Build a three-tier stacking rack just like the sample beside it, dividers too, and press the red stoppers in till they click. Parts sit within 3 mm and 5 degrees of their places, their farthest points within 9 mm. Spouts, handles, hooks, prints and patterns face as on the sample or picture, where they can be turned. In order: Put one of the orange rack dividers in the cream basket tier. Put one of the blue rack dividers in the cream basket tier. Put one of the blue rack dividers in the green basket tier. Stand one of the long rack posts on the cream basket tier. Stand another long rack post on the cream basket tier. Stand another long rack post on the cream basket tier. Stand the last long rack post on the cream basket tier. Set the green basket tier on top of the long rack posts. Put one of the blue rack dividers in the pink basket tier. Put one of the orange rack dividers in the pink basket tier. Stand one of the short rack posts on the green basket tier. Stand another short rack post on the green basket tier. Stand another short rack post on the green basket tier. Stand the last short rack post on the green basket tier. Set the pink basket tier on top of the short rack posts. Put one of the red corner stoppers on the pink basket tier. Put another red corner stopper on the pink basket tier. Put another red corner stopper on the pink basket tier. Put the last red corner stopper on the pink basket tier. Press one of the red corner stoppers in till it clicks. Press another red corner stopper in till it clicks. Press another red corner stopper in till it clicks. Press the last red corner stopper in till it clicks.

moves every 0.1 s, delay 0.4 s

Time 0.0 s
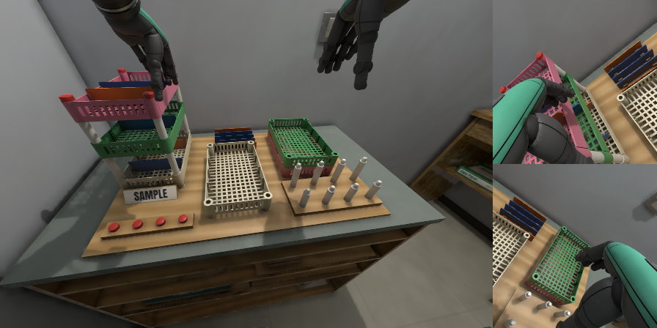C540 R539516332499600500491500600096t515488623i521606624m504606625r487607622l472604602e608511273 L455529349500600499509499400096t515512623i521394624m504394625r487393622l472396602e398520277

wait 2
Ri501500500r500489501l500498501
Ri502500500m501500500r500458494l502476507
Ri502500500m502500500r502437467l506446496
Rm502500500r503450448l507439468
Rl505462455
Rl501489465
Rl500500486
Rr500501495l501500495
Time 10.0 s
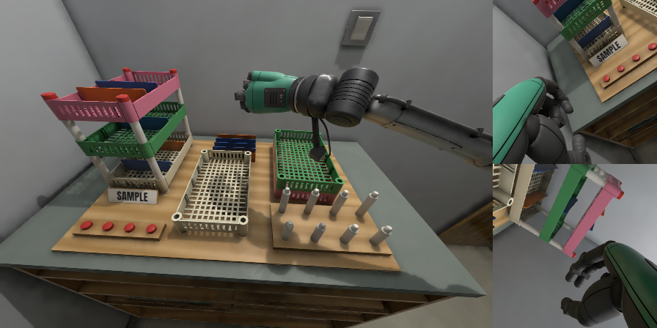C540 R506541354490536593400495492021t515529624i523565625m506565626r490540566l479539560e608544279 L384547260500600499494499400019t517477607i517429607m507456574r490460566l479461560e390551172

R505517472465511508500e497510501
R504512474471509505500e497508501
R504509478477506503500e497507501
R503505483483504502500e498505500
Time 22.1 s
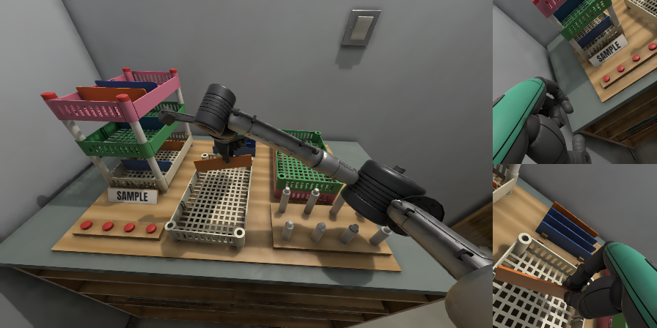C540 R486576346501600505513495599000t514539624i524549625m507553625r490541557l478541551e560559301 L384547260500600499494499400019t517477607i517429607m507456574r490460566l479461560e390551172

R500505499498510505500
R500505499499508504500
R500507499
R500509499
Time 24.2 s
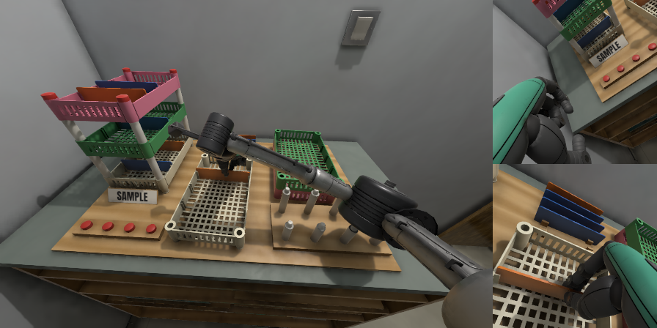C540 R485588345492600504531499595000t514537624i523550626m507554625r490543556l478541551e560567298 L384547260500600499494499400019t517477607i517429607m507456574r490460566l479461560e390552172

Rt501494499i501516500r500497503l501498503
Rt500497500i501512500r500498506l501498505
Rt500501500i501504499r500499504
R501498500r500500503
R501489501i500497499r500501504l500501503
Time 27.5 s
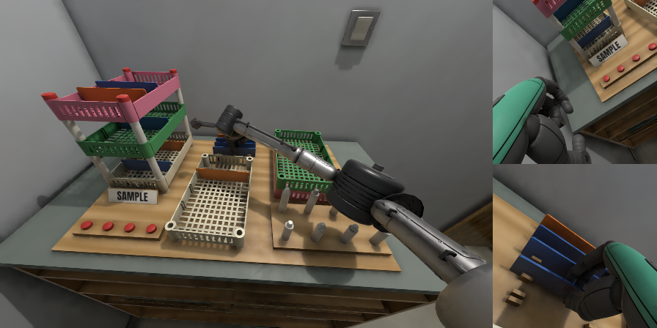C540 R488595383502599511513489598004t515537624i524557625m506556625r490541566l478539559e552559301 L384548260500600499494499400019t517477607i517429607m507456574r490460566l479461560e390551172

R496460471499501500500t502516493i498495497m499494496r500500497l501500497e509488503
R494467457t502521491i498493496m499491495e511492502
R492477447498501500500t502518492i498491496r500500497
R492485443498501500500t502517493r500500497l501501498
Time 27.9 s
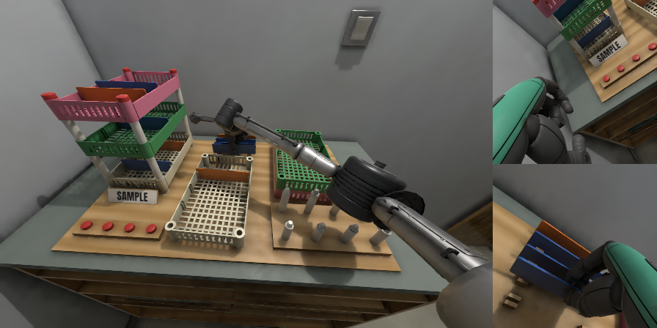C540 R488587382502599511513488598001t515538625i524553626m507554626r490541566l478539559e553556302 L384548260500600499494499400019t517477607i517429607m507456574r490460566l479461560e390551172

R492492442497501501500l501501498
R492498441497501500500r500500497l500500498
R492502441497502500500l500500498e498507498
R491505440r500501497l500500498e499497501
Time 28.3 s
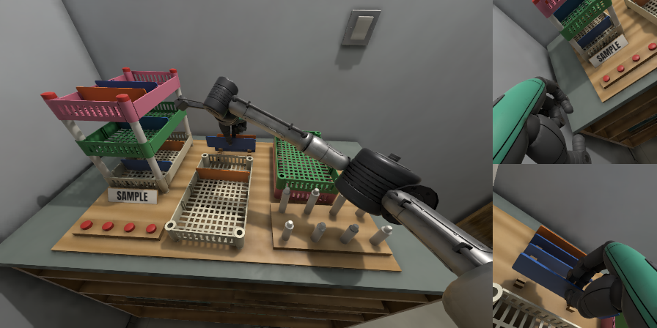C540 R485574362502599510515490598000t515541624i524554625m506554625r490541562l479540556e557555302 L384547260500600499494499400019t517477607i517429607m507456574r490460566l479461560e390551172

R491505440497501500500e503476506
R491505440497501500500r500501498l500501498e502459509
R494505449e499459507
R496507461497501500500e497472504
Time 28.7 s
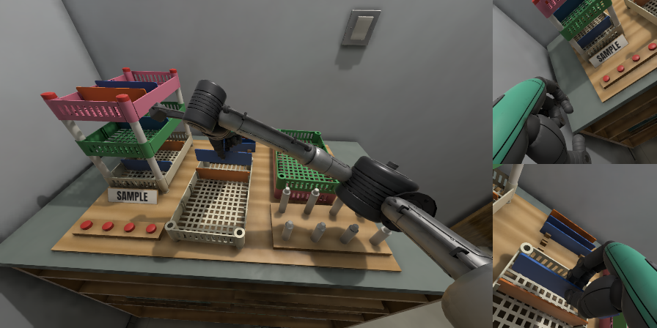C540 R481574338501600508517492598000t515541624i524554625m506554625r490541559l479540553e557557302 L384547260500600499494499400019t517477607i517429607m507456574r490460566l479461560e390551172

R498506476r499501499l500501499e496485501
R499504489
hold
hold
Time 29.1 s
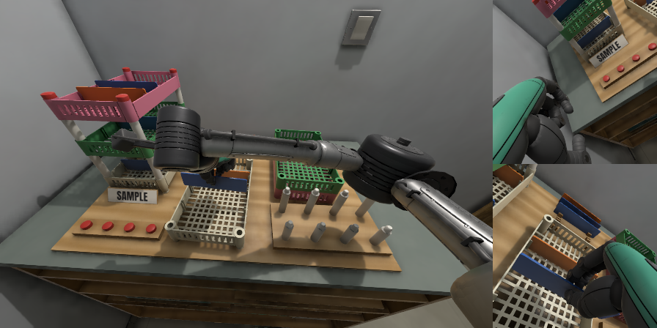C540 R479575319501600507518493598000t515541624i524554625m506554625r490542557l478541552e557543304 L384547260500600499494499400019t517477607i517429607m507456574r490460566l479461560e390551173

hold
R500503500502498500500e502497500
R500507499504495500500e506494500
R501510499504495501500e507493500
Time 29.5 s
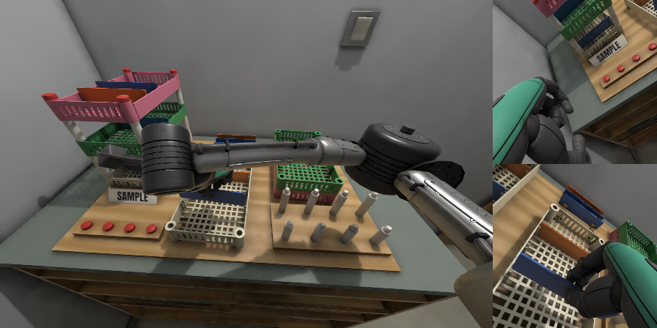C540 R478577315501600505518495598000t515541624i524554625m506554625r490542556l478542551e557542305 L384548260500600499494499400019t517477607i517429607m507456574r490460566l479461560e390552172

R501511499e505494500
R500512500e502496500
R500510500e501496500
R500507500e501497500
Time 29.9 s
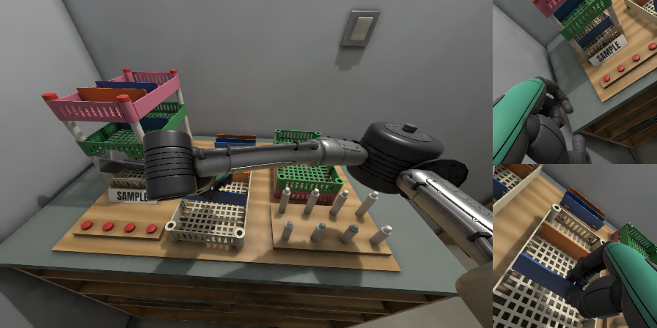C540 R478579315500600509513491599000t515541624i524554625m506554625r490542556l478542551e558540305 L384548260500600499494499400019t517477607i517429607m507456574r490460566l479461560e390552172

Re500499500
hold
hold
R500505500
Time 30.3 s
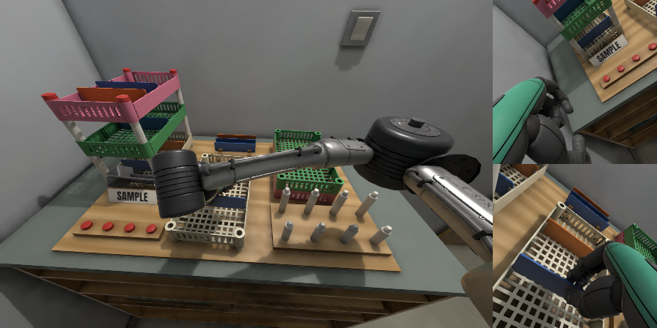C540 R478584315499600509513491599000t515541624i524554625m506554625r490542556l478542551e559539304 L384548260500600499494499400019t517477607i517429607m507456574r490460566l479461560e390551172

R500510500499500499500e499497500
R500513500e498494500
R500511500499501499500t501513495i498493497m499493497e499494501
R500507500t500504499i499498499m500498499e500498501
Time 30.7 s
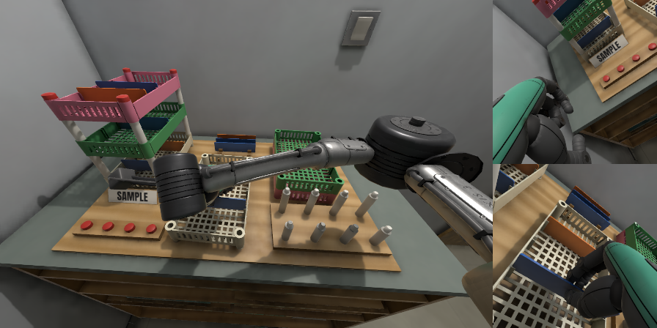C540 R478584315499600509513491599000t515541624i524554625m506554625r490542556l478542551e559539305 L384548260500600499494499400019t517477607i517429607m507456574r490460566l479461560e390552172

R500503500t500499500i500501500m500501500e499499500
Rt500499500i500501500m500501500
Rt500499500i500502500m500502500
Rt500498500i500502500m500502500
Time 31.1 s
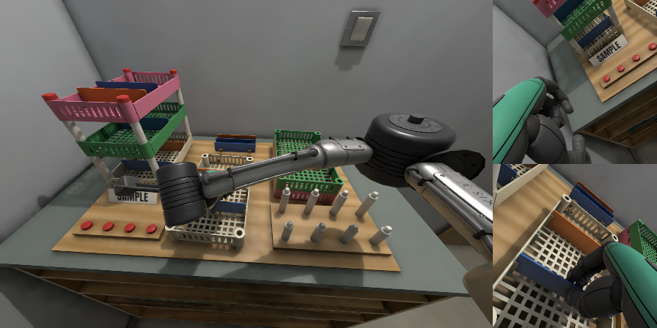C540 R478588315501600508513492599000t515541624i523554625m506554625r490542556l478542551e558537305 L384547260500600499494499400019t517477607i517429607m507456574r490460566l479461560e390552173

Rt500496500i500504500m500504500
Rr500499501l500499501
Rt500497500i500503500m500503500r500499504
Rt500498500l501498505
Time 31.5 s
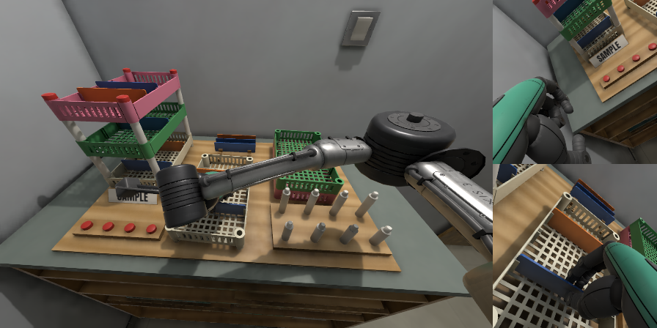C540 R478589315501600508514492599003t515538624i523556625m506556625r490542556l478542551e558537305 L384548260500600499494499400019t517477607i517429607m507456574r490460566l479461560e390552173

R500498500r500499507l501499503
R500490500l501499506e501488500
R501480503t501499500r500499505e501476499
R502472516r500500502l500499504e506475498
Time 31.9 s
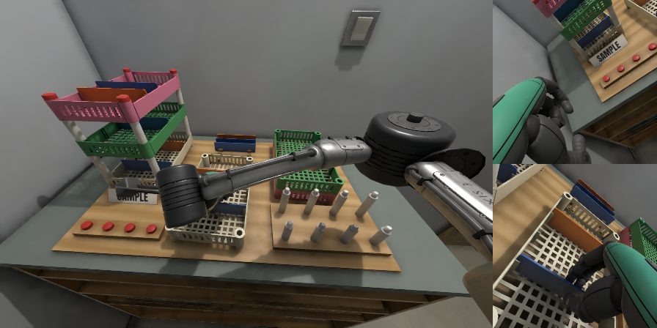C540 R478589315501600508514492599010t514535624i523560625m506560625r490541559l478541552e558537305 L384548260500600499494499400019t517477607i517429607m507456574r490460566l479461560e390552172

R504470532501499500500r500500501e513483498
R506471543i500501500e514487497
R507474548e512489497
R507480551501499500500
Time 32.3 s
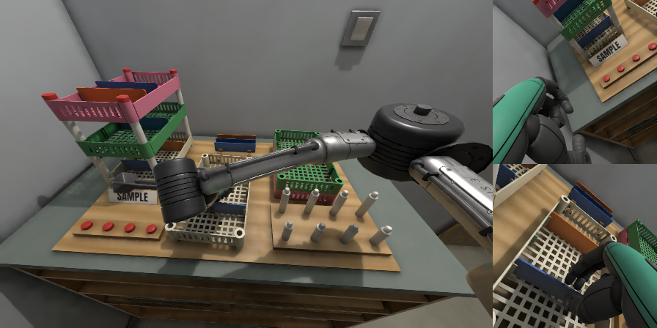C540 R478584316501600508513492599012t515533624i523560625m506560625r490540565l479539558e559530304 L384548260500600499494499400019t517477607i517429607m507456574r490460566l479461560e390552172

R507491552
R507501552502499500500
R507509553
R507515553
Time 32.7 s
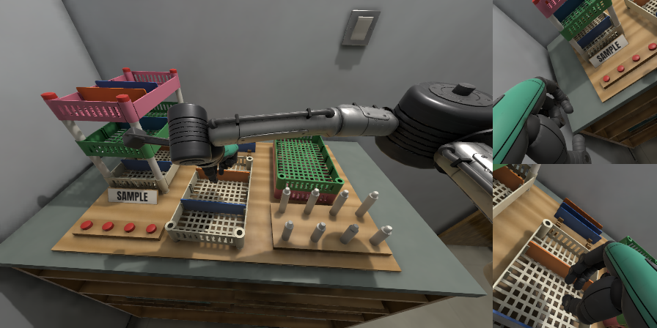C540 R481573333501600508513491599013t515533624i523561625m506561625r490540566l478539560e564526303 L384548260500600499494499400019t517477607i517429607m507456574r490460566l479461560e390552172

R507517552
R506517551502499500500
R506517551
R506518551502499500500
